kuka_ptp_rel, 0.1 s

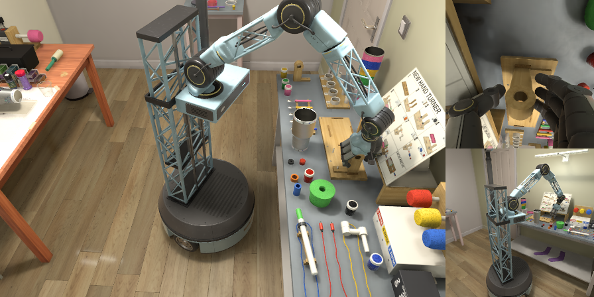R joints 2 46 -1 93 22 49 137, 764 35 106, -7 27 -96, -92 -39 -5, 60, tips 0 -41 176, 30 38 178, 0 42 178, -30 38 178. Torso joints 532. Base. Camera 743 -1064 1132, -35 62 -70, 88 47 -3

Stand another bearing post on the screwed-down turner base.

PTP_REL {A1 0.05, A2 -0.89, A3 -0.24, A4 -0.07, A5 -0.15, A6 0.96, A7 0.14}
GRIP(61.2)
